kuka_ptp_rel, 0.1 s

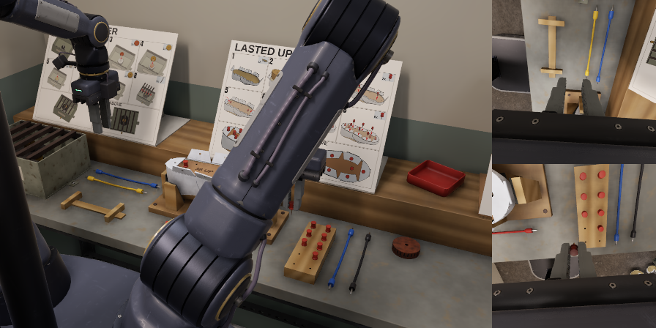R joints 8 29 16 105 -35 55 29, 446 -200 142, 0 0 -100, 1 -100 0, 11. L joints 1 25 -4 91 -20 64 -86, 485 288 200, 0 0 -100, 100 0 0, 22. Torso joints 525. Base. Camera -352 -447 689, 80 35 -49, 40 -91 1

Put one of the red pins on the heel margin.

R: PTP_REL {A1 -2.38, A2 0.33, A3 0.61, A4 -2.04, A5 0.74, A6 2.49, A7 1.52}
R: GRIP(0.0)
